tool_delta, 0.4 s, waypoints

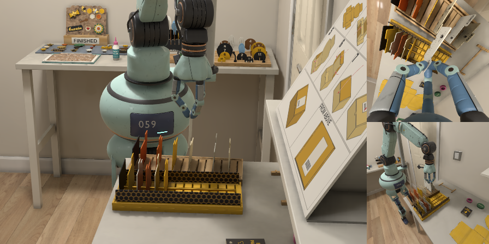R 23 473 1421, -3 100 0, 100 3 -8, 0, tips 0 -8 146, 5 4 146, -6 4 145. Base. Camera 689, 0 33 94, 100 -1 0

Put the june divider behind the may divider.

R421472529503500504507t500516491i484487487m517488487 B500500500
